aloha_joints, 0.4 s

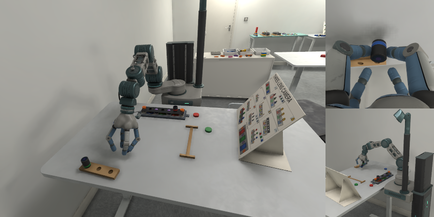R joints 61 -67 39 76 10 40 -36, 720 -134 70, 44 -9 -90, 76 56 31, 53, tips 0 -34 157, 28 0 159, 0 39 158, -39 0 157. Torso joints 577. Base. Camera 1165 189 568, -82 -23 -52, -23 97 -7
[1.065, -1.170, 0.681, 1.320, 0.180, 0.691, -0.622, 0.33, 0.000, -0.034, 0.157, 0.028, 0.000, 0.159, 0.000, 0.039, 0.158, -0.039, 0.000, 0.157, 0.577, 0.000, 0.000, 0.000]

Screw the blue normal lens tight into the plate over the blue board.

[1.074, -1.179, 0.671, 1.334, 0.173, 0.691, -0.620, 0.24, 0.000, -0.029, 0.156, 0.021, 0.000, 0.156, 0.000, 0.038, 0.158, -0.040, 0.000, 0.157, 0.577, 0.000, 0.000, 0.000]
